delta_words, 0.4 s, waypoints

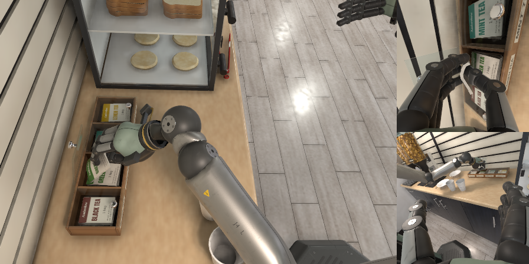R 433 424 663, -78 17 -60, -56 23 80, 126, tips 0 -75 145, 23 74 147, 0 74 147, -23 74 147. L -180 629 401, -75 65 12, 64 76 -12, 1, tips 0 9 145, 23 2 146, 0 -9 148, -23 -2 146. Camera 1630, 5 80 60, 100 -6 0

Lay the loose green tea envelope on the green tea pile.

R right 0 tipaway 0 L right 9 down 20 near 2 tipaway 0 close 1t500497498i500497500m500505498r500498501
